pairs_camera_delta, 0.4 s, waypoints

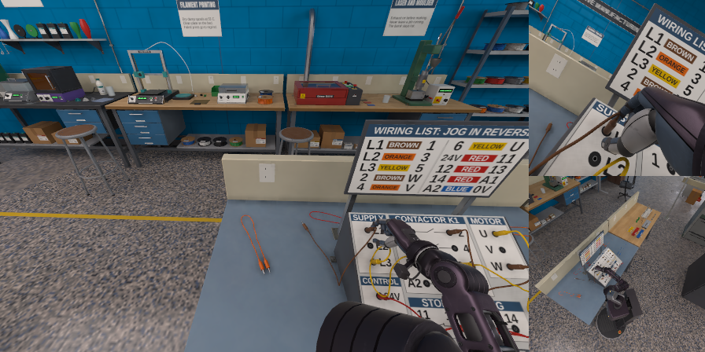R 319 165 564, -22 34 91, 6 -93 36, 15, tips 12 20 105, 12 59 106, 6 37 63, -8 34 56, -18 33 50. Base. Head -43 35. Camera 670, 0 -82 -57

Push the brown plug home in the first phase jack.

position x=+0 y=-13 z=+3 rotation rx=-0.4 ry=-0.2 rz=+0.0 grip=-1 thumb thumb_x=+0 thumb_y=+0 thumb_z=+0 index index_x=+0 index_y=-2 index_z=+0 middle middle_x=+0 middle_y=+0 middle_z=+0 ring ring_x=+0 ring_y=+0 ring_z=-1 little little_x=+0 little_y=+0 little_z=-1 | base forward=+0 left=+0 turn_left=+0.0 | head pan=+0.2 tilt=+0.1
